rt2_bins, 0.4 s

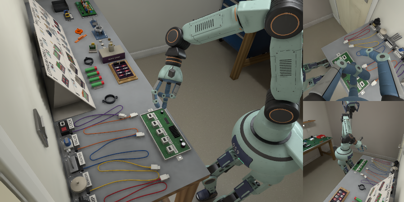R 412 -126 251, 40 59 -70, 61 -74 -29, 39, tips 0 29 103, 23 13 147, -23 13 147. Base. Camera 672 410 901, -25 -64 -73, -94 33 3

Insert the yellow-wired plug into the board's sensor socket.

0 152 151 98 119 166 170 186 128 128 128 128 128 128 128 128 128 128 128 128
